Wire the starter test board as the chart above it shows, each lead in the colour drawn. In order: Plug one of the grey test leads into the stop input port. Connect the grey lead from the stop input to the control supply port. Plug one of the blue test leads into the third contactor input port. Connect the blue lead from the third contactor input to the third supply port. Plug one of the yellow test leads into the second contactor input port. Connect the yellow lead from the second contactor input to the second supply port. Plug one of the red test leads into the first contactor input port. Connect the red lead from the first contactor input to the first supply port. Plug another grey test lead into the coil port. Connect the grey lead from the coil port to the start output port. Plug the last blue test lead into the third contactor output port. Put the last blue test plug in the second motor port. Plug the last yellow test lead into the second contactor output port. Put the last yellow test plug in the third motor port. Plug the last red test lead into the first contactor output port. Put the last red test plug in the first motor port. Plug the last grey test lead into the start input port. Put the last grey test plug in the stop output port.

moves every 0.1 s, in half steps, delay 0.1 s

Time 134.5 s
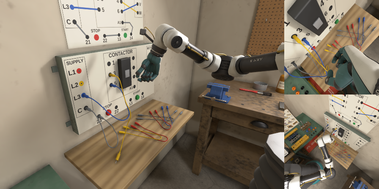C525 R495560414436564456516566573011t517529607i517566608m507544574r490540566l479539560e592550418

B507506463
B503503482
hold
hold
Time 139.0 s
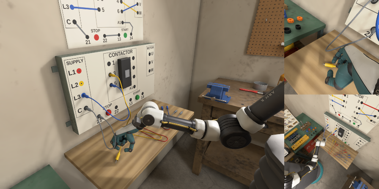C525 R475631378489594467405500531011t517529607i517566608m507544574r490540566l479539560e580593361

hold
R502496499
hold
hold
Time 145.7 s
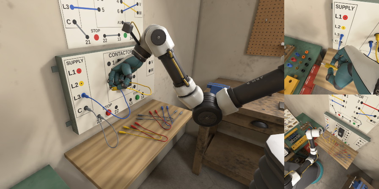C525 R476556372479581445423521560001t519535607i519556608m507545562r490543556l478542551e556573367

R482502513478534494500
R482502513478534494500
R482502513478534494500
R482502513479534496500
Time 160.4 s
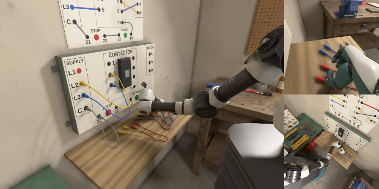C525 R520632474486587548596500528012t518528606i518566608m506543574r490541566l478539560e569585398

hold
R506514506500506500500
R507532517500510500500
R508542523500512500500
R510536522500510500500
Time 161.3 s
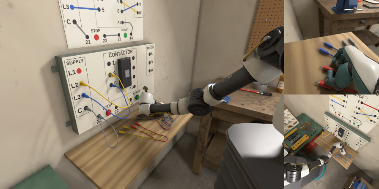C525 R523641479490587549598500520012t518528606i518566608m506543574r490541566l478539560e562582398

R515506498
R512508498
hold
R505502497r500499501
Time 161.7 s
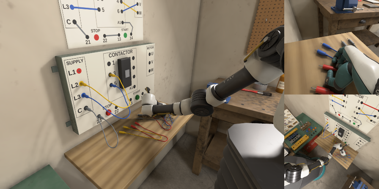C525 R527643480490587549598500520012t517528607i518566608m506543574r490541566l479539560e564583399

Rl501500500
Rt500505499i500495500
hold
Ri500495500
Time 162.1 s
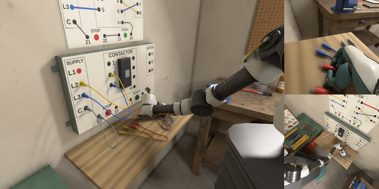C525 R527643480490587549598500520010t517529607i518565608m506543574r490540566l479539560e565583399

Rt500502500i500495500
Ri501495500
Rt500502500i501494499
Rt500503500i501494499
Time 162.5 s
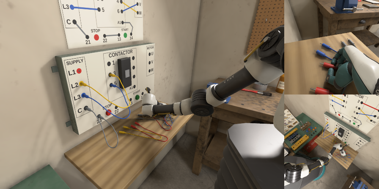C525 R527643480490587549598500520003t517533606i518560609m506543574r490540566l479539560e565583399

Rt500502499i500496498r500501500
Rt501508496i501491495m500500498r500501498l500500498
Rt502514492i503486491m501500497r500500497l500500497
Rt502515492i503485491m501500497r500500497
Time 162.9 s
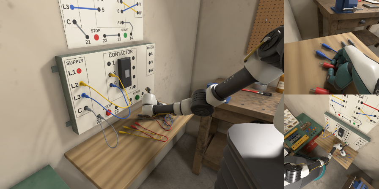C525 R528643480490587549598500520001t517534606i518557608m506543574r490540565l479539559e565583399

Rt502515492m500500497r500500497l501500497
R500500496i503485491m500500497r500500497
Rm500500497r500500497l500500498
Rm500500497r500500497l500500498
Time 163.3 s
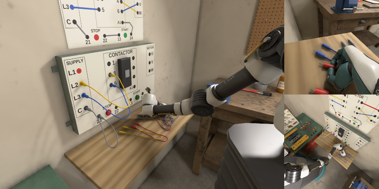C525 R528643480490587549598500520000t518535606i519557608m506543570r490540562l480539555e565583399

hold
Rm500500497r500501497l500501498
R505496493
R513490486
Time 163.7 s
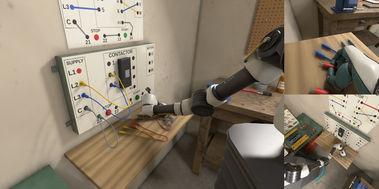C525 R528643480490587549598500520000t518535606i519557608m507543566r490540558l479540553e565583399

R520482479t502515491m500501498r500501499l500501499
R523474480
R522466483
R519456485i503484490m500501499r499501499l500501499
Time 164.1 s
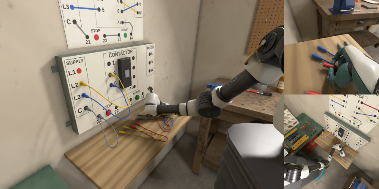C525 R531640476490587549598500520000t518535606i519557608m507544563r490541557l479541552e573586399

R513448486
R508442493
R496440493501496502500
R483440487501490506500
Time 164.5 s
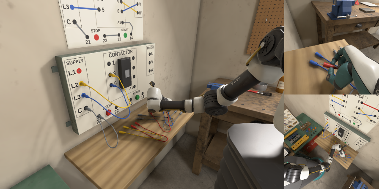C525 R534630474490587549598500520001t518535606i519556608m507545563r490542556l478542551e581585403

R471440468500482512500
R463440452498476517500
R457440440496470521500
R452438440492468523500
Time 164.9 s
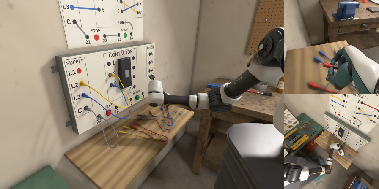C525 R527619468475585546594509533001t518535606i519556608m507545563r490542556l478542551e587584406

R448434440489468520500
R446432441486468520500
R443430440485468518500
R442428443484468516500
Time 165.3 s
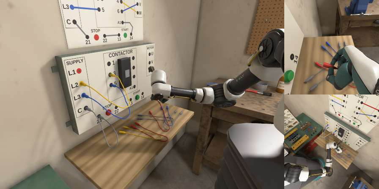C525 R516606455454583532582525552001t518535606i519556608m507545563r490542556l478542551e593580411

R441424444483466514500
R442420446483466514500
R444418446485466513500
R446412450486466512500
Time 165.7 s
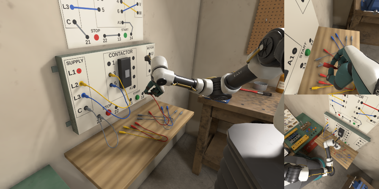C525 R504591444441580511565539565001t518535606i519556608m507545563r490542556l478542551e590574416

R449408451486464512500
R452406456488466511500
R457402460489468513500
R459398464490470515500
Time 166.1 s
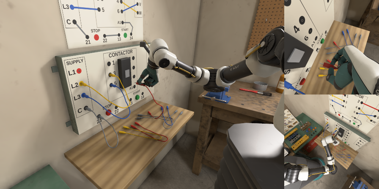C525 R496576435435576492548548573001t518535606i519556608m507545563r490542556l478542551e585566422

R463392471491472517500
R466390476492476518500
R469390485492478518500
R470390492493482520500
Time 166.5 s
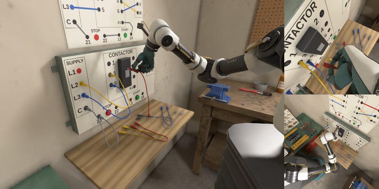C525 R487552428430566474525558578001t518535606i519556608m507545563r490542556l478542551e580556427

R472388500495486524500
R473388506494490526500
R474390515492494527500
R474392524492500530500
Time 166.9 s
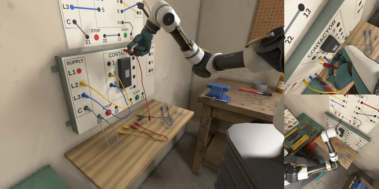C525 R482530429423553464508564577001t518535606i519556608m507545563r490542556l478542551e574548429

R478416522495502524500
R488454511498502513500
hold
hold
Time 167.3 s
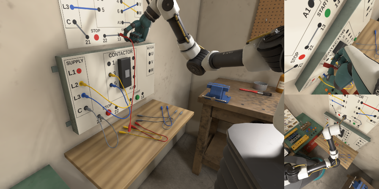C525 R478517433417542463500567574001t518535606i519556608m507545563r490542556l478542551e567544428

hold
hold
hold
hold
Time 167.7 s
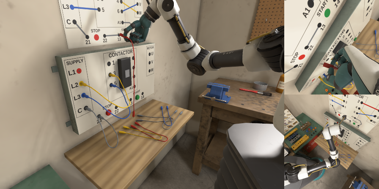C525 R478517433417542463500567574001t518535606i519556608m507545563r490542556l478542551e567544428

R498496497
hold
hold
hold
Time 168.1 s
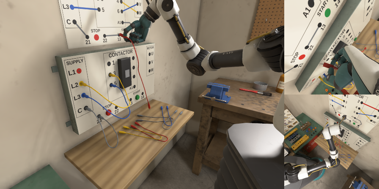C525 R478517433417542463500567574001t518535606i519556608m507545563r490542556l478542551e567545428

hold
hold
hold
hold
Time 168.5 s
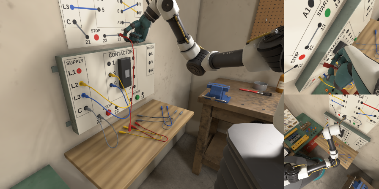C525 R478517433417542463500567574001t518535606i519556608m507545563r490542556l478542551e567545428

hold
hold
hold
hold
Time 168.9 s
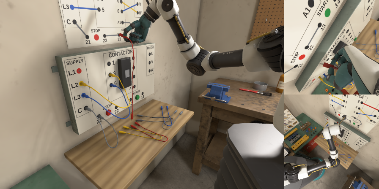C525 R478517433417542463500567574001t518535606i519556608m507545563r490542556l478542551e567545428

hold
hold
hold
hold
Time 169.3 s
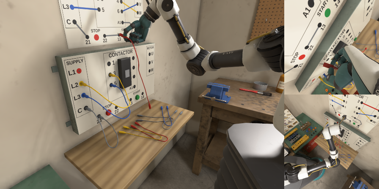C525 R478517433417542463500567574001t518535606i519556608m507545563r490542556l478542551e567545428

hold
hold
hold
hold
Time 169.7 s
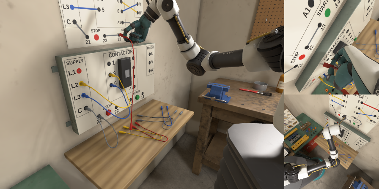C525 R478517433417542463500567574001t518535606i519556608m507545563r490542556l478542551e567545428

hold
hold
hold
hold
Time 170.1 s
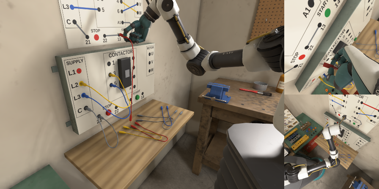C525 R478517433417542463500567574001t518535606i519556608m507545563r490542556l478542551e567545428

hold
hold
hold
hold
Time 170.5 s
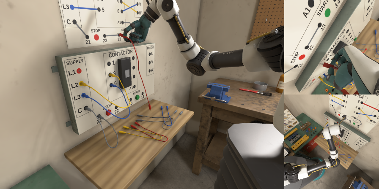C525 R478517433417542463500567574001t518535606i519556608m507545563r490542556l478542551e567545428

hold
hold
hold
hold
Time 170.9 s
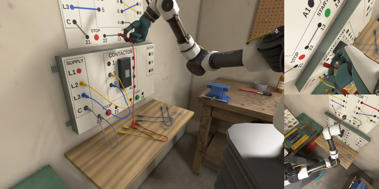C525 R478517433417542463500567574001t518535606i519556608m507545563r490542556l478542551e567545428

hold
hold
hold
hold
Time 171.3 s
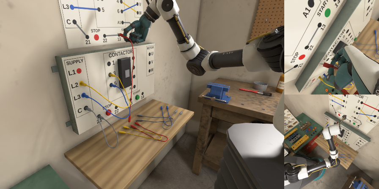C525 R478517433417542463500567574001t518535606i519556608m507545563r490542556l478542551e567545428

hold
hold
hold
hold
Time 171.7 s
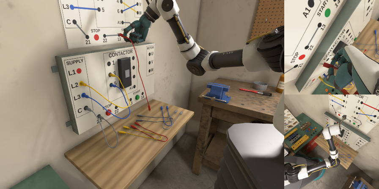C525 R478517433417542463500567574001t518535606i519556608m507545563r490542556l478542551e567545428

hold
hold
hold
hold
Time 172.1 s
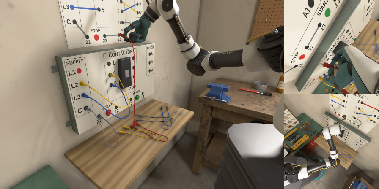C525 R478517433417542463500567574001t518535606i519556608m507545563r490542556l478542551e567545428

hold
hold
hold
hold
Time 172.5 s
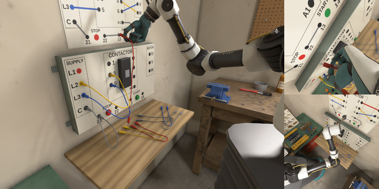C525 R478517433417542463500567574001t518535606i519556608m507545563r490542556l478542551e567545428

hold
hold
hold
hold
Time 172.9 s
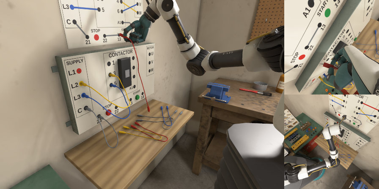C525 R478517433417542463500567574001t518535606i519556608m507545563r490542556l478542551e567545428

hold
hold
hold
hold
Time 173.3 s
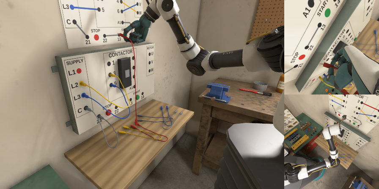C525 R478517433417542463500567574001t518535606i519556608m507545563r490542556l478542551e567545428

hold
hold
hold
R492504458492490502500
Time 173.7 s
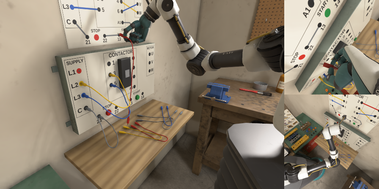C525 R478517433417542463500567574001t518535606i519556608m507545563r490542556l478542551e567545428

R482514420483480503500
R477520398479474503500
R475520399479474503500
R475522399477474504500
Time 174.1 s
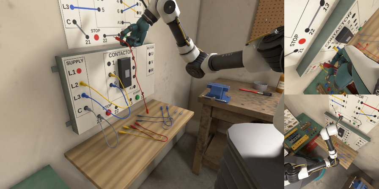C525 R475520418422535448490574566001t518535606i519556608m507545563r490542556l478542551e565547426

R474522402477474504500
R476522401479474503500
R476520401479474503500
R475522399477474504500
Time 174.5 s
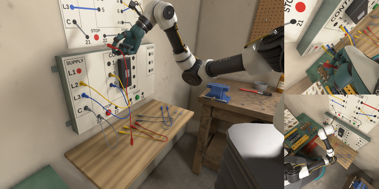C525 R470525398432524431478583551001t518535606i519556608m507545563r490542556l478542551e560555420

R473520407480476505500
R465516437484488504500
R454510476490504503500
R443504514494520501500
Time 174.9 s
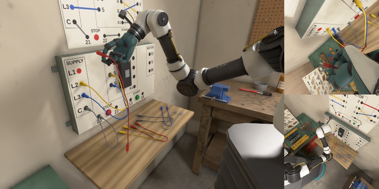C525 R464528382441512421470588536001t518535606i519556608m507545563r490542556l478542551e552563410

R438498540498530501500
R433496552500536500500
R436496550500536500500
R459496530500526500500
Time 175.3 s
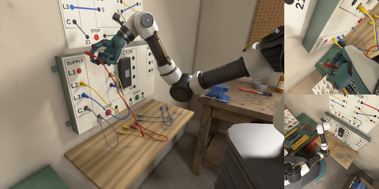C525 R450529391426511433477589540001t518535606i519556608m507545563r490542556l478542551e542565399

hold
R501494502
hold
hold
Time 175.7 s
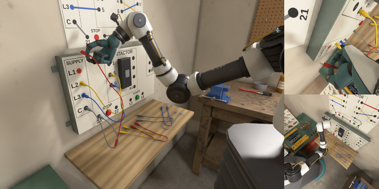C525 R446529394421511440480589542001t518535606i519556608m507545563r490542556l478542551e538564395

hold
hold
hold
B499501500
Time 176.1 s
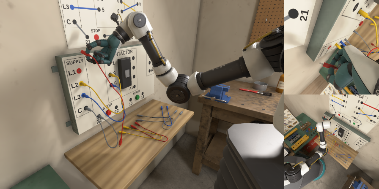C525 R446529394421511440480589542001t518535606i519556608m507545563r490542556l478542551e538564395

B491505499
B478513498
R511492491 B466520497
B460522496
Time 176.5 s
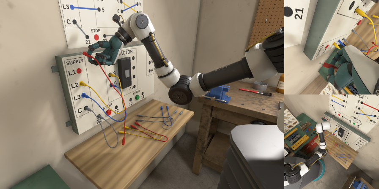C525 R450530392421511440481589541001t518535606i519556608m507545563r490542556l478542551e542564392

B462521496
B473515497
hold
hold
